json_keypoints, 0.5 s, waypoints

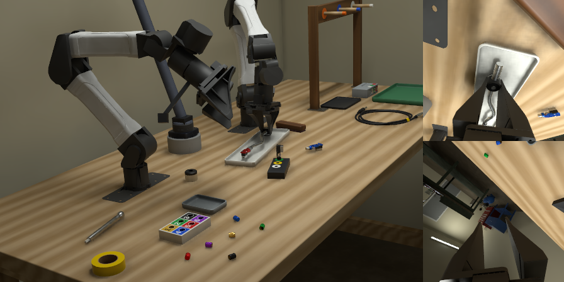R 335 -293 198, 82 5 -57, -48 61 -63, 45. L 183 180 26, 1 -19 -98, 99 15 -2, 23. Camera 1006 -1376 544, -53 80 -29, 84 53 -7
{"right": {"points": [236.6, -298.5, 266.8, 350.4, -312.4, 218.7, 319.3, -273.0, 177.5]}, "left": {"points": [181.7, 203.2, 144.0, 204.4, 183.7, 25.8, 162.1, 177.1, 26.6]}}

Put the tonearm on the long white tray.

{"right": {"points": [236.7, -298.6, 266.9, 350.6, -312.3, 218.9, 319.3, -273.4, 177.5]}, "left": {"points": [182.2, 202.7, 136.0, 211.9, 184.5, 17.6, 155.1, 175.7, 18.7]}}
